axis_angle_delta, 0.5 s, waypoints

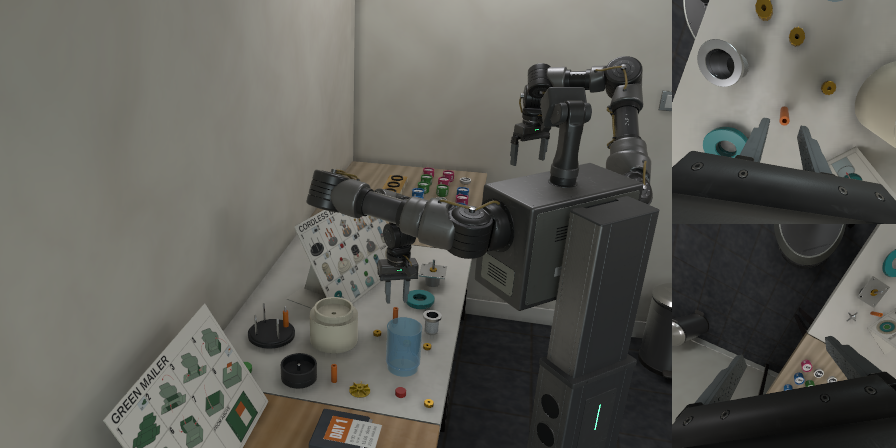R 517 -326 382, 0 0 -100, 0 100 0, 110. L 374 254 85, 0 0 -100, 34 94 0, 40. Base. Camera -1043 1169 1092, 81 -41 -42, -45 -89 0

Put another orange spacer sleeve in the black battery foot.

right position: 0.0 0.0 0.0
left position: -0.1 0.1 -4.6
base: 0.0 0.0 0.0
